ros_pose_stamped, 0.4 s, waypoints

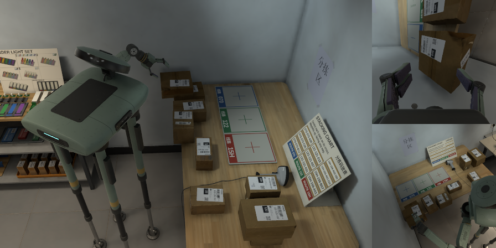R 720 66 234, 42 -57 -70, -46 53 -71, 100. Base. Camera -783 -898 1438, 64 34 -69, 46 -89 -1
pose: {position: {x: 0.7201, y: 0.0660, z: 0.2337}, orientation: {x: -0.314, y: 0.867, z: -0.370, w: 0.108}}
gripper: {position: 0.0996}
base: {forward: 0.0000, left: 0.0000, turn_left: 0.000}

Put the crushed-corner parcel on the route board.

pose: {position: {x: 0.7009, y: 0.1035, z: 0.1631}, orientation: {x: -0.256, y: 0.770, z: -0.560, w: 0.167}}
base: {forward: 0.0003, left: 0.0000, turn_left: 0.000}
